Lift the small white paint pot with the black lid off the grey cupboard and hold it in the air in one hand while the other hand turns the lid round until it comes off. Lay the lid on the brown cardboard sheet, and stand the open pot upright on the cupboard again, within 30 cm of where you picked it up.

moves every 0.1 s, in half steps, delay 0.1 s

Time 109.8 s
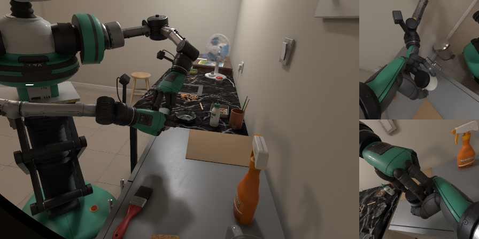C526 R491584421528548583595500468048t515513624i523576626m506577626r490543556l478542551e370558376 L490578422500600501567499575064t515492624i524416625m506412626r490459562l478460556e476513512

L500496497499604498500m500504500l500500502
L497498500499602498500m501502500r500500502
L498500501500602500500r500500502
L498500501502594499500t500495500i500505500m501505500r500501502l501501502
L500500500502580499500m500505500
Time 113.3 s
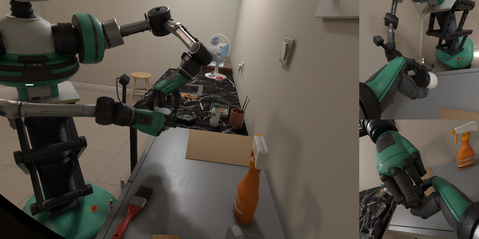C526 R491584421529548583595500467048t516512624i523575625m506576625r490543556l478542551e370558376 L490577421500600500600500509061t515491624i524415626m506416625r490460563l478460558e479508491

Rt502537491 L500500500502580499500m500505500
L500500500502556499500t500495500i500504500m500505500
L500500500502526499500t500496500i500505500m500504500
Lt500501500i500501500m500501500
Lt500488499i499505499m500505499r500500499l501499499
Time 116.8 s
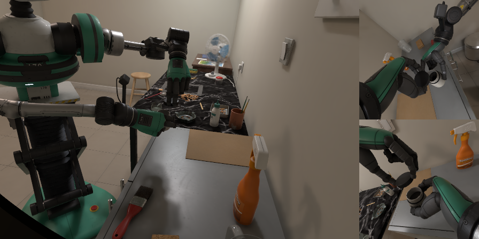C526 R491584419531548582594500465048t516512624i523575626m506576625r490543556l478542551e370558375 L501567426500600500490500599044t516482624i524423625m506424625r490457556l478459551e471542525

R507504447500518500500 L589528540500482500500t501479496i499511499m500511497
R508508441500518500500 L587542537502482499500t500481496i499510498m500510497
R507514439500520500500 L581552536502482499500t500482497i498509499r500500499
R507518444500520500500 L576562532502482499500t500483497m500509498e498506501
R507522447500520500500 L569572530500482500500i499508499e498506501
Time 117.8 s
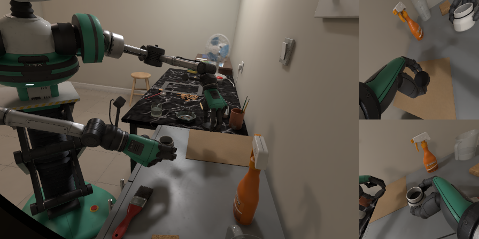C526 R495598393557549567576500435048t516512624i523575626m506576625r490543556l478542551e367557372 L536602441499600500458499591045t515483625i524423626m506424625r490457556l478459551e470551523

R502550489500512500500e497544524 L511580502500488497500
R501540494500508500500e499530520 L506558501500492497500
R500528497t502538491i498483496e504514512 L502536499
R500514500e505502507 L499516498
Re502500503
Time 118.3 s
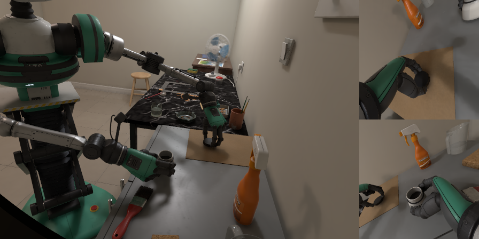C526 R496608391561548563572500431048t516512624i523575625m506576625r490543556l478542551e367564376 L538615442500600500453500588045t515483625i524423626m506424625r490457556l478459551e469557521

L498500501
hold
L500500500
L500504500
L500508500
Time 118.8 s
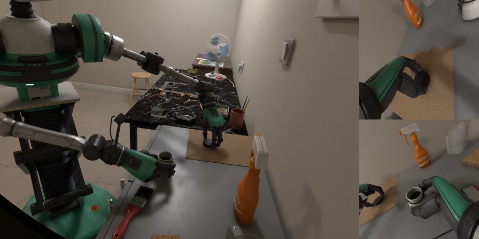C526 R496608391561549563572500431048t515512624i523575625m506576625r490543556l478542551e367564376 L538616442500600500453500588045t515483625i524423626m506424625r490457556l478459551e469557521

L500510500
L498498501
L498498501
hold
hold
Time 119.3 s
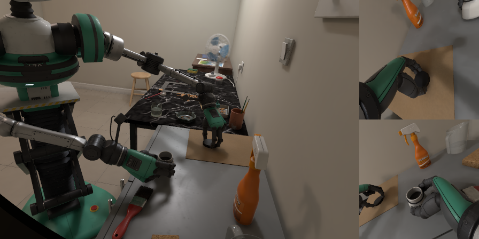C526 R496608391561548563572500431048t515512624i523575625m506576625r490543556l478542551e367564376 L538616442500600500453500588045t515483625i524423625m506424625r490457556l478459551e469558521

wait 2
Lt501486498i499506499m500507498
Lt500495500i500502500m500502500
L500500500500498500500t500501500i500499500m500499500
Lt500501500i500499500m500499500
Lt500501500i500498500m500498500
Lt500502500i500497500m500498500
Lt500506500i500495500m500495500r500501501l500501501
R500506500 Lt500507500i499493500m500493500r500501502l501502503
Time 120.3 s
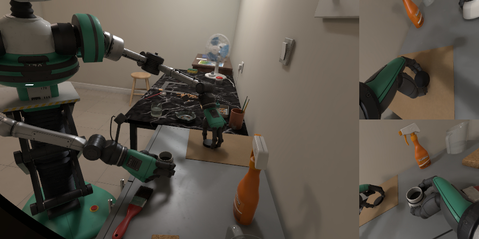C526 R496608391561549563572500431048t515512624i523575625m506576625r490543556l478542551e367564376 L538616442500600500452500588054t515488625i525419626m506420626r490457556l478459551e469558521

R498514501 Li499495500r500502506l501502505
R500516500 L497486500r500501504
R500512500 L498468501r500503504
R500506500 L493444505r500502503l500500502
R498506501t501532493i499486497m500484495 L487424506m501500500r500501503
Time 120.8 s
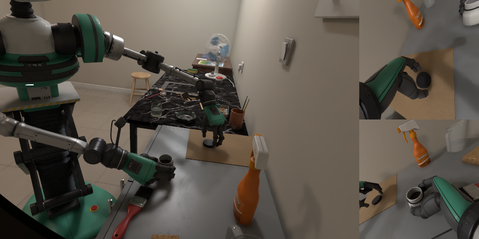C526 R496611391561548563572500431048t515512624i523575625m506576625r490543556l478542551e368563377 L538610442500600500452500588064t515493625i524414626m506414625r490461563l479461556e469554523

Rt500514498i499494499m500493498 L477416509l500500502
Rt500499500i499500500m499500500 L466420511t500499500
R499504498t500499500i499501500m500501500 L463438513r500499501l500500502
Rt500499500i500502500m500501500 L465456512r500499501
Rt500499500i500502500m500502500 L479476508r500499501
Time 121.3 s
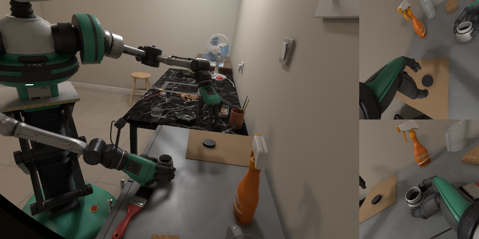C526 R495611391561548563572500431053t515509624i523577626m506577625r490543556l478542551e369562377 L531593444501600500453501588063t515492625i524414626m507414625r490460565l478461559e466551529

Rt500497500i500505500m500504500
Rt500494500i500510500m500510500r500500503l500500503 L498500501
Rt500492500i500513500m500513500r500498506l501498505
Rr500496505l500499503
Rt500498500r500498505l500498504
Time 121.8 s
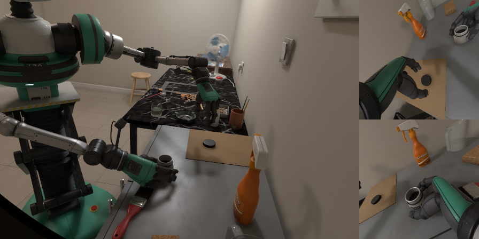C526 R496612391561548563572500431073t515501624i524590626m506590625r490542561l479540555e369562377 L529591444500600500453500588063t515492625i524414626m507414625r490460566l478461560e465553530

Rr500499503l501498503
R498498501500498500500l501499503
Rr500500502
Rl500500501
Rl500500501
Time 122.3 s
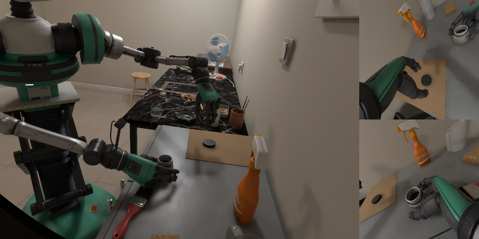C526 R495611391560549563572500431076t515501624i524592626m506592625r490540566l479539559e369561376 L529591444500600500453500588063t515492625i524414626m507414625r490460566l478461560e465553530

hold
R496496498
R488490486e478520489
R475476474e460522474
R456456455e442506452
R447434444e432488440
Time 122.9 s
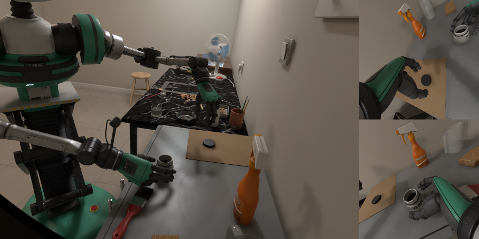C526 R490606386560549563572500431076t515501624i524592626m506592625r490540566l479539560e361564371 L529591444500600500453500588063t515492625i524414626m507414625r490460566l478461560e465553530

R443426442
R449426451
R460436460
R472454473
R485476489
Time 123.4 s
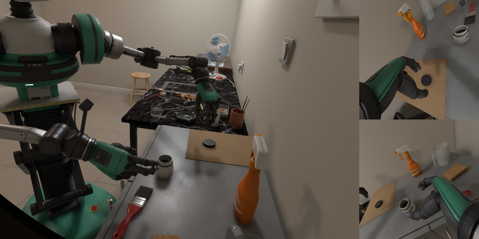C526 R479590373560549563572500431076t515501624i524592626m506592625r490540566l479539560e348557359 L529591444500600500453500588063t515492625i524414626m507414625r490460566l478461560e465553530

hold
hold
hold
L500498500
hold
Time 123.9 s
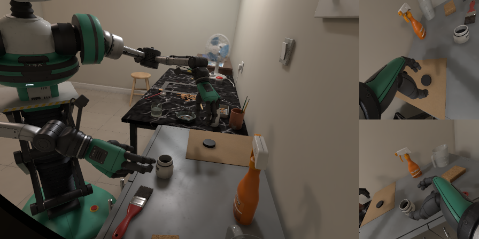C526 R478589373560549564573500431076t515501624i524592626m506592625r490540566l479539560e347556359 L529591444500600500453500588063t515492625i524414626m507414625r490460566l478461560e465553530

hold
hold
hold
hold
hold
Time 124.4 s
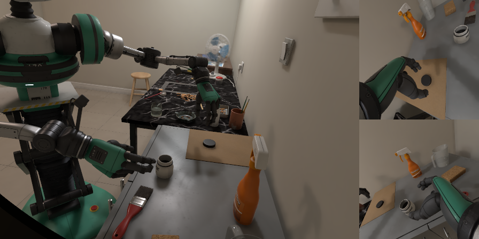C526 R478589373560549564573500431076t515501624i524592626m506592625r490540566l479539560e347556359 L529591444500600500453500588063t515492625i524414626m507414625r490460566l478461560e465553530

done
